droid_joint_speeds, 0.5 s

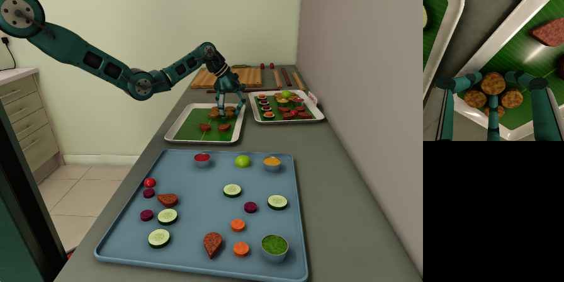R joints -15 43 67 -19 -75 -151, 647 119 20, 0 0 -100, -97 24 0, 50, tips 0 -34 152, 29 17 152, -29 17 153. Torso joints 585. Base. Camera 287 -838 427, 25 85 -46, 95 -32 -6

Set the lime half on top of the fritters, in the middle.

[0.04, 0.04, 0.18, -0.01, -0.24, -0.02, 0.66, 0.000, 0.000, 0.000, 0.000, 0.000, 0.000, 0.000, 0.000, 0.000, 0.000, 0.000, 0.000, 0.000]
